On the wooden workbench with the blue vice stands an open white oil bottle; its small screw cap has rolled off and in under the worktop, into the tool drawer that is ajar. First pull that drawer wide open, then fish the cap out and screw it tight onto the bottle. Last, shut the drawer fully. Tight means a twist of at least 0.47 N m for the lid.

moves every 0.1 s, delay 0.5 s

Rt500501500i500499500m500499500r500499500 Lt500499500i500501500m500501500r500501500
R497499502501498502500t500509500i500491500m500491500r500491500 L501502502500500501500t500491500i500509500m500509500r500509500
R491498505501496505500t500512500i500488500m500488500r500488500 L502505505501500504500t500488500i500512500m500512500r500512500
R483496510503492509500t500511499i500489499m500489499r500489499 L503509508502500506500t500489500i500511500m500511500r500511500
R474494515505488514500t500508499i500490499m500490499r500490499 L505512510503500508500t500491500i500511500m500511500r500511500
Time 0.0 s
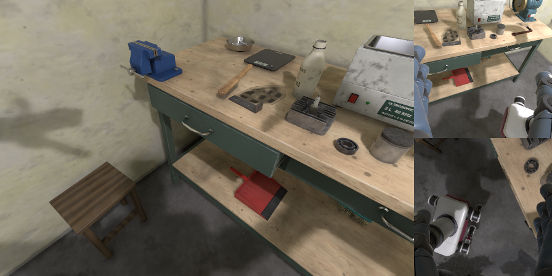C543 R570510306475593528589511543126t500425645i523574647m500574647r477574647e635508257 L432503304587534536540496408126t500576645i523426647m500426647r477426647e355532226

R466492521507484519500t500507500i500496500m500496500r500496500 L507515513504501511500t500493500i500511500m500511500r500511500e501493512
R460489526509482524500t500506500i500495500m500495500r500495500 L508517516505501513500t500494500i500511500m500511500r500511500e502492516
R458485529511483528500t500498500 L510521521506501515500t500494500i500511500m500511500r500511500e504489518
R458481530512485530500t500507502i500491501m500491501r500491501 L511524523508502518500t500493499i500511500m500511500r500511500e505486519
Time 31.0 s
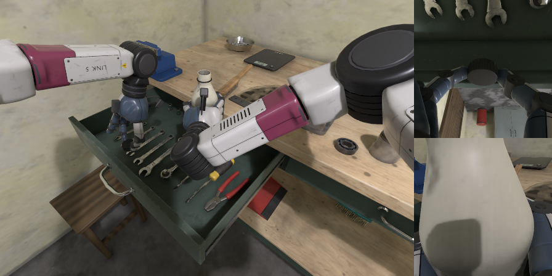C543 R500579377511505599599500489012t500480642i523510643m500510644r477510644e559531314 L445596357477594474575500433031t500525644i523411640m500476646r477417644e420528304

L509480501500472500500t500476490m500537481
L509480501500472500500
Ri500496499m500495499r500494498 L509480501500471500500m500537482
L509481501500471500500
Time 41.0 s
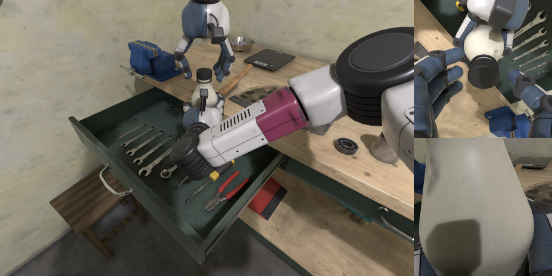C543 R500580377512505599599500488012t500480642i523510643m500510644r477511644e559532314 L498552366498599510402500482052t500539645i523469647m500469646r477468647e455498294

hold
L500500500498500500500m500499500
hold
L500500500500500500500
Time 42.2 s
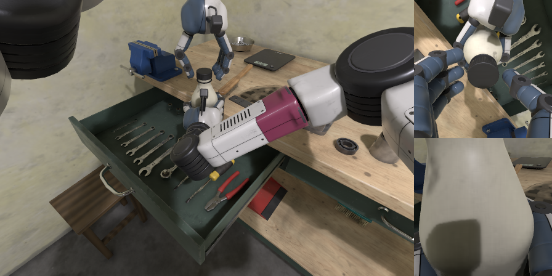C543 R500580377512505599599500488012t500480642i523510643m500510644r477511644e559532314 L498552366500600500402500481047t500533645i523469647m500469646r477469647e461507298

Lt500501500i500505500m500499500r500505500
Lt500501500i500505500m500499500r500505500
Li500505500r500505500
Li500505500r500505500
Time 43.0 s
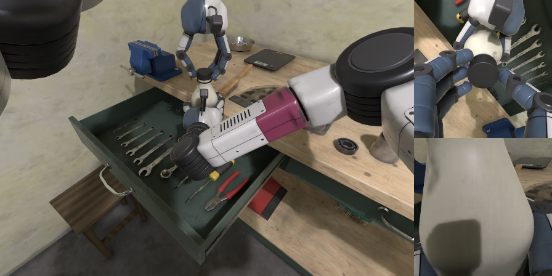C543 R500580377512505599599500488012t500480642i523510643m500510643r477510644e559532314 L498552366500600500402500481036t500528645i523481647m500474647r477481647e461507298

Li500500499r500505500
Lr500505500
Lr500505500
Lt500493498i500504499m500504499r500503499
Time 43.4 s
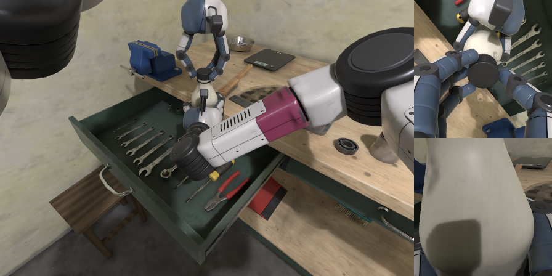C543 R500580377512505599599500488012t500480642i523510643m500510643r477510644e559532314 L498552366500600500402500481036t500528645i523487647m500474647r477487647e461507298

Lt500484495i500509498m500509498r500506497
Lt500480493i500511496m500510497r500508495
L500500499500502500500m500510497
L501500499500509500500t500482494i500511496m500511497r500507497
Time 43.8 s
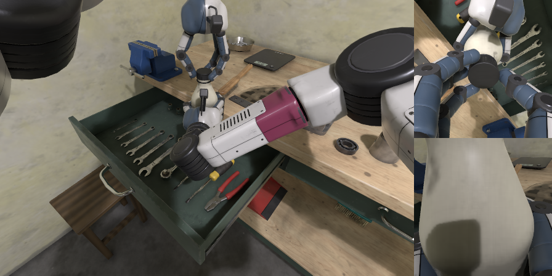C543 R500580377512505599599500488012t500480642i523510643m500510643r477510644e559532314 L498552366500600500402500481036t500528645i523487646m500474647r477491647e461507298

L501500499500517500500r500505498
L501500500500526500500i500510497
L500500500500535500500
L500500500500544500500
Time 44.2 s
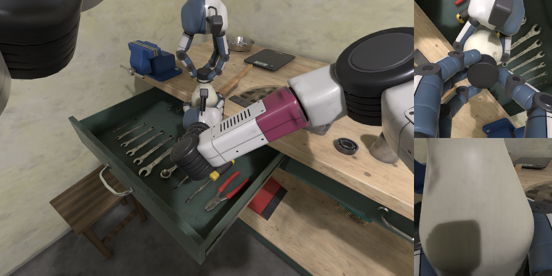C543 R500580377512505599599500488012t500480642i523510643m500510643r477510644e559532314 L498552366500600500402500481031t500525644i523489646m500476646r477495645e460507298

L500500499500550500500t500480493i500510496m500513497r500506498
L500500499500553500500t500478492i500512495m500514496r500507497
L500500500500554500500t500475490i500513494m500516495r500509496
L500500500500554500500
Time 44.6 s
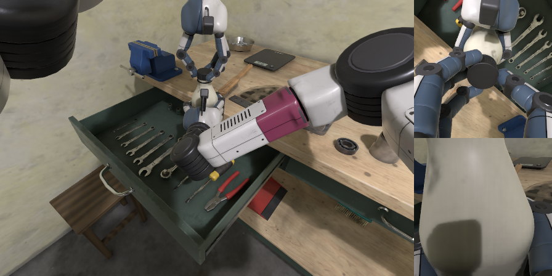C543 R500580377512505599599501488012t500480642i523510643m500510643r477510644e559532314 L499552366500600500401500511031t500525644i523490646m500476646r477495645e460508298

L500500500500553500500
L500500500501553500500i500513494
L500500500501554500500
L500499500500554500500
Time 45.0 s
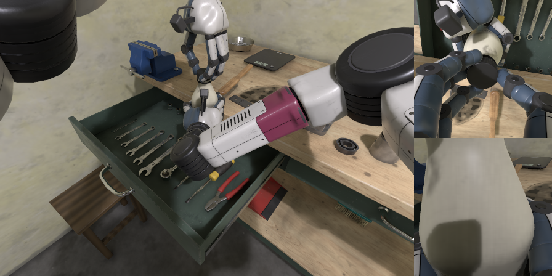C543 R500580377511505599599500488012t500480642i523510643m500510643r477510644e559532314 L499552366500600500440500580031t500524644i523490646m500476647r477495645e459509299

L500500500500554500500
L500500500500554500500
L500499500500553500500
L500499500500553500500m500517495r500507497
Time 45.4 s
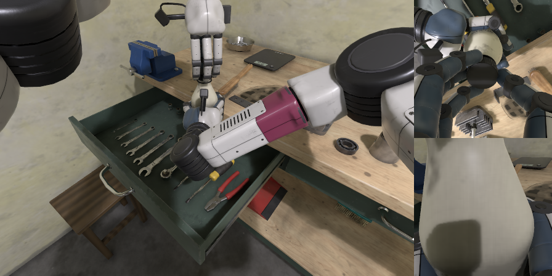C543 R500580377512505599599500488012t500480642i523510643m500510643r477510644e559532314 L499552366500600500504500600031t500524644i523490646m500476647r477496645e458509299

L500500500500554500500
L500500500500554499500
L500500500500554499500
L500500500500553500500
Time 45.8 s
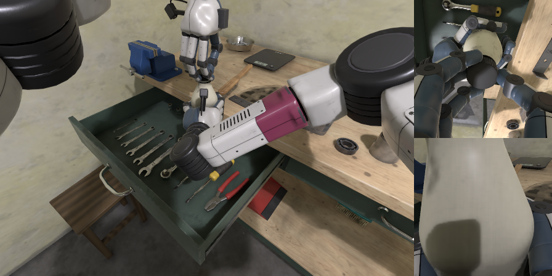C543 R500580377512505599599500488012t500480642i523510643m500510643r477510644e559532314 L499552366500600500579500561031t500524644i523490646m500476647r477496645e459511300

L500500500501551500500
L500500500500545499500
L500499500500538500500
L500500500500532500500
